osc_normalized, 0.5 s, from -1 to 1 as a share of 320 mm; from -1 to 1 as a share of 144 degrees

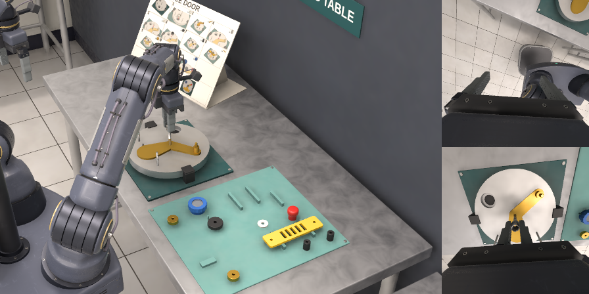R 518 49 114, 0 0 -100, -26 -97 0, 17. L 218 312 309, 0 0 -100, 0 -100 0, 110. Base. Camera -436 -1137 1172, 56 57 -60, 72 -70 1

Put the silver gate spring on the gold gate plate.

[0.002, 0.002, -0.041, 0.000, 0.000, 0.000, 0.78, 0.000, 0.000, 0.000, 0.000, 0.000, 0.000, -1.00, 0.000, 0.000, 0.000]
